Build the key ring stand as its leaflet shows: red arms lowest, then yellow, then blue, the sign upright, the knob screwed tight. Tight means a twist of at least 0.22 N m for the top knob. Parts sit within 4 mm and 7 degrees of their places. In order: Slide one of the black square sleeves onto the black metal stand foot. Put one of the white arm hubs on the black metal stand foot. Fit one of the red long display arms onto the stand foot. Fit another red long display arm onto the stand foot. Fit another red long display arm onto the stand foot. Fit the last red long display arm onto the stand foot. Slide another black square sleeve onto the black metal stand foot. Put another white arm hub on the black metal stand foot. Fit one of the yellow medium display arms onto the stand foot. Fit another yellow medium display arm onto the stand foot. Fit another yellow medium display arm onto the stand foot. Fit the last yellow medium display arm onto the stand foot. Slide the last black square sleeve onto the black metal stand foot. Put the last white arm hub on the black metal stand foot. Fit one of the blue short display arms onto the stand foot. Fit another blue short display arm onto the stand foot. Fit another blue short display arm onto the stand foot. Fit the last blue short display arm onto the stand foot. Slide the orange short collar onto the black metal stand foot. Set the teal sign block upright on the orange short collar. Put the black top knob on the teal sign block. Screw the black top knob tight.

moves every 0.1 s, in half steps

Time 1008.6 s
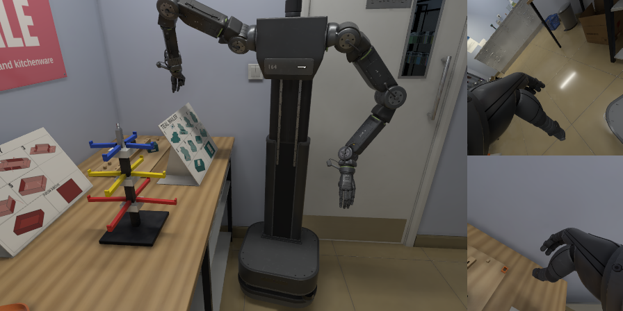C524 R420569635483598503513500599036t513515605i520563606m505564605r492534555l482533550e440472562 L618671513500600500527500596081t513510603i518411604m503410605r489410602l476412586e662563538

hold
hold
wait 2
R494506505494500498500
R486514511487498496500
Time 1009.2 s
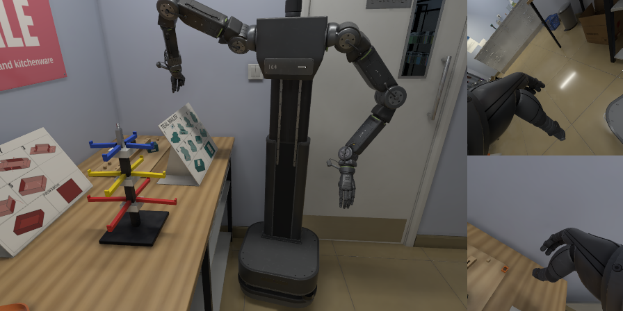C524 R420570635483599501513501599036t513515605i520563606m505564605r492534555l482533550e440472562 L618671513500600500527500596081t513510603i518411604m503410605r489410602l476412586e662563538

R471528521481498492500
R458542531478498491500
R443562544478498491500
R435580552479498494500
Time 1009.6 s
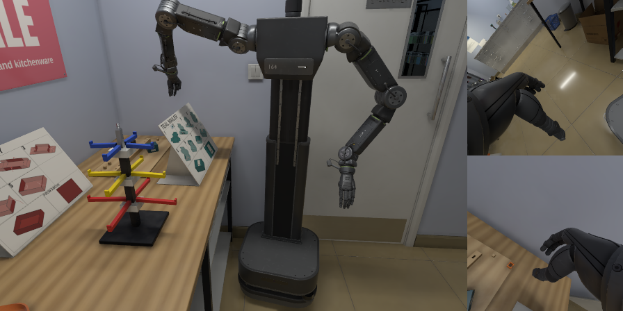C524 R413577640488599489512512598036t513515605i520563606m505564605r492534555l482533550e436480567 L618671513500600500527500596081t513510603i518411604m503410605r489410602l476412586e662563538

R439598559485498496500
R449610562488500497500
R463618562496500499500
R477624558501500502500
